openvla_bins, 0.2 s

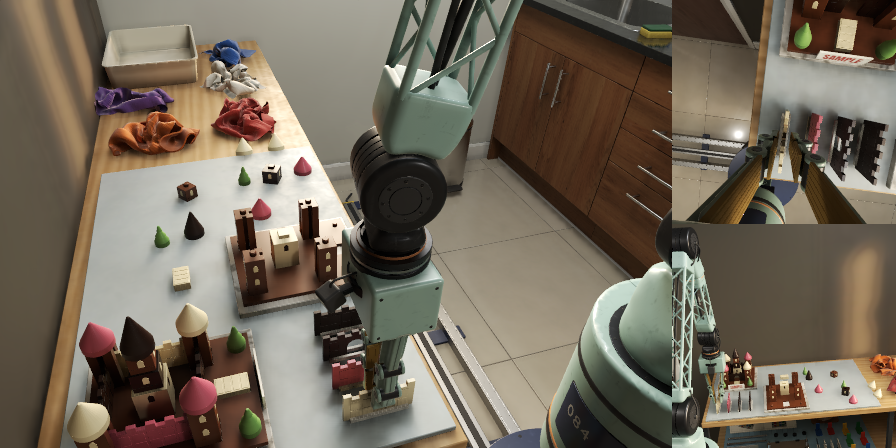R 60 224 710, 0 80 60, -27 -57 77, 20. Base. Camera 1454, 0 -80 -60

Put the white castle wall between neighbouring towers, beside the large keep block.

127 131 131 128 128 128 29 128 128 128
